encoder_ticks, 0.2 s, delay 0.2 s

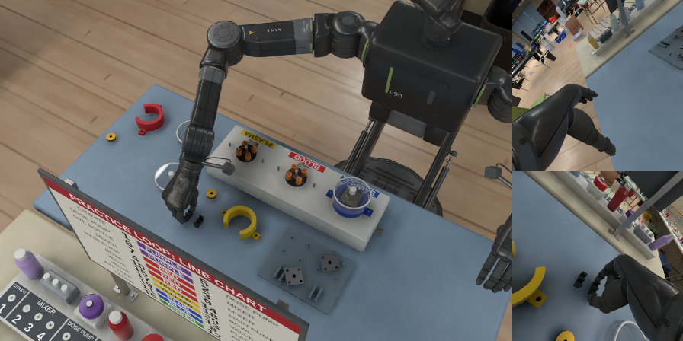R joints 93 60 -95 83 69 -45 32, 626 -380 18, 0 0 -100, 100 2 0, 15, tips 15 25 125, 15 65 125, 7 43 69, -10 40 61, -21 39 55. L joints 84 82 -56 130 72 -79 47, 439 327 180, 0 0 -100, -100 0 0, 96, tips 15 12 123, 21 -106 124, 4 -106 125, -13 -107 122, -28 -104 102. Torso joints 168. Base. Camera 1130 148 1200, -50 -31 -81, -53 85 0
3106,2734,970,2997,2828,1538,2411,15,15,25,125,15,65,125,7,43,69,-10,40,61,-21,39,55,3004,2986,1409,3525,2873,1147,2585,96,15,12,123,21,-106,124,4,-106,125,-13,-107,122,-28,-104,102,168,0,0,2048

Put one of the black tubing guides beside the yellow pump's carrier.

3133,2799,993,3073,2917,1515,2267,1,16,32,123,16,58,124,7,43,66,-10,41,59,-21,40,53,3005,2986,1409,3526,2873,1147,2585,96,15,12,123,21,-106,124,4,-106,125,-13,-107,122,-28,-104,102,168,0,0,2048
